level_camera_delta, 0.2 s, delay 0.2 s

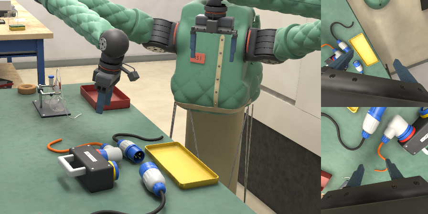R -159 490 1428, -16 98 12, -23 8 -97, 60. L 172 321 1446, 0 100 0, 95 0 -30, 110. Camera 651, 1 32 95, 100 -4 0

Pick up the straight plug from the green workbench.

R537530484499534505500 L500500500
